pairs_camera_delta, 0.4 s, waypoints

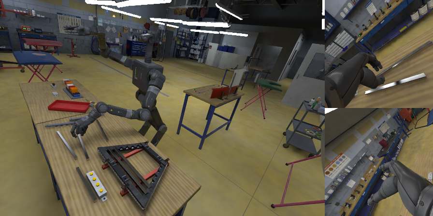R -699 -605 1148, -46 42 -78, -88 -31 36, 96, tips 15 -12 123, 21 106 124, 4 106 125, -13 107 122, -28 104 102. L -529 168 957, -31 91 26, 63 0 78, 25, tips 15 -27 125, 24 -67 125, 6 -67 125, -10 -40 66, -21 -39 60. Base. Camera 1587, 15 -89 -43

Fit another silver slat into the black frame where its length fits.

R: position x=+0 y=+0 z=+1 rotation rx=-0.1 ry=-0.1 rz=+0.1 | L: position x=-83 y=+10 z=+4 rotation rx=+4.3 ry=+3.5 rz=-3.6 grip=-1 thumb thumb_x=+0 thumb_y=+0 thumb_z=+1 index index_x=+0 index_y=+0 index_z=+0 middle middle_x=+0 middle_y=+0 middle_z=+0 ring ring_x=-1 ring_y=+0 ring_z=+0 little little_x=+1 little_y=+0 little_z=+0 | base forward=+0 left=+0 turn_left=+0.0
